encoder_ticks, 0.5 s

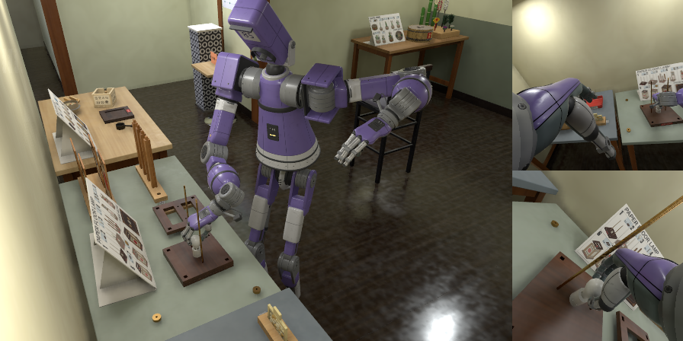R joints 40 5 -54 79 -25 -95 75, 480 -75 101, 6 -29 -96, 85 -50 20, 34, tips 14 21 124, 24 70 125, 6 70 125, -10 40 61. L joints 86 125 -67 119 140 -51 -23, 288 401 489, 17 -38 -91, -95 20 -26, 96, tips 15 12 123, 21 -106 124, 4 -106 125, -13 -107 122. Torso joints 520. Base. Camera 1375 747 1095, -73 -45 -51, -52 85 -2
2498,2104,1436,2951,1759,966,2896,34,14,21,124,24,70,125,6,70,125,-10,40,61,3026,3466,1290,3403,3635,1473,1786,96,15,12,123,21,-106,124,4,-106,125,-13,-107,122,520,0,0,2048

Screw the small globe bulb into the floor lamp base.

2476,2192,1404,3055,1799,1071,2798,42,15,18,124,24,75,125,7,73,125,-10,40,63,3027,3465,1290,3404,3636,1473,1786,96,15,12,123,21,-106,124,4,-106,125,-12,-107,122,520,0,0,2048
